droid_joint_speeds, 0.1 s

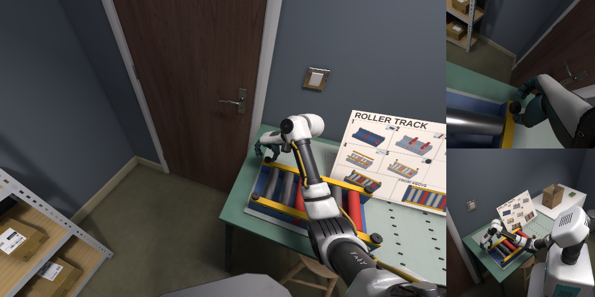R joints 27 22 94 45 -91 -32, 536 -291 98, 0 0 -100, 76 65 0, 37, tips 9 18 125, 24 70 125, 6 70 125, -10 40 66, -22 39 59. Torso joints 448. Base. Camera 73 -22 653, 69 -14 -71, -20 -98 0

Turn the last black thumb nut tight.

[-0.20, -0.03, 0.30, -0.04, -0.04, 0.13, 0.66, 0.000, 0.000, 0.000, 0.004, 0.013, -0.004, 0.000, 0.000, 0.000, 0.000, 0.000, 0.000, 0.000, 0.000, 0.000, 0.000, 0.000, 0.000, 0.00]
